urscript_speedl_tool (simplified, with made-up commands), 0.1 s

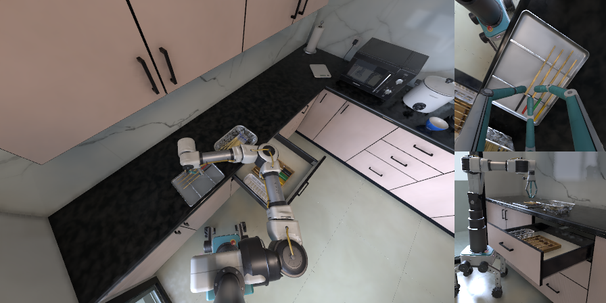R -183 887 362, 1 100 0, -70 1 72, 20, tips 0 -16 199, 14 8 199, -14 8 199. Base. Camera 1162, 0 87 50, 100 0 0

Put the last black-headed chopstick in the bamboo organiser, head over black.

speedl(in_tool([0.007, 0.000, 0.055, 0.00, 0.00, 0.00]), a=5)
rq_move(226)
set_thumb([0.000, 0.000, 0.000])
set_index([0.000, 0.000, 0.000])
set_middle([0.000, 0.000, 0.000])
set_base([0.000, 0.000, 0.00])
